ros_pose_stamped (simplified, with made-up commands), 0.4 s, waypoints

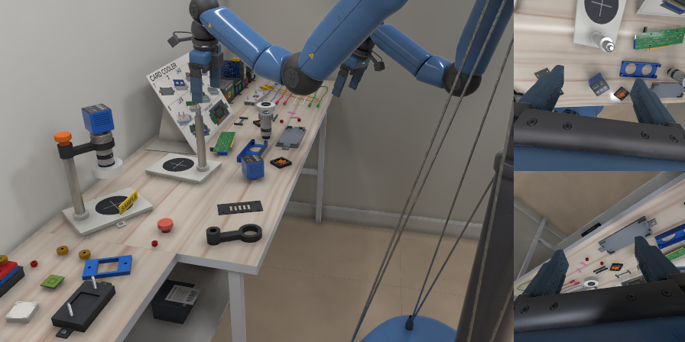R 526 -204 200, 33 4 -94, -10 100 1, 94. L 638 284 278, 16 -6 -99, 41 -91 12, 94. Base. Camera -360 1010 646, 66 -60 -45, -68 -73 -2
right_pose: {position: {x: 0.5258, y: -0.2038, z: 0.1998}, orientation: {x: -0.048, y: 0.985, z: 0.011, w: 0.167}}
right_gripper: {position: 0.0940}
left_pose: {position: {x: 0.6384, y: 0.2839, z: 0.2780}, orientation: {x: 0.974, y: 0.212, z: 0.070, w: 0.044}}
left_gripper: {position: 0.0940}
base: {forward: 0.0000, left: 0.0000, turn_left: 0.000}

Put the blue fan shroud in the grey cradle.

right_pose: {position: {x: 0.5246, y: -0.2041, z: 0.2004}, orientation: {x: -0.048, y: 0.985, z: 0.011, w: 0.168}}
left_pose: {position: {x: 0.6371, y: 0.2836, z: 0.2789}, orientation: {x: 0.974, y: 0.212, z: 0.071, w: 0.044}}
base: {forward: 0.0487, left: -0.0610, turn_left: 0.075}
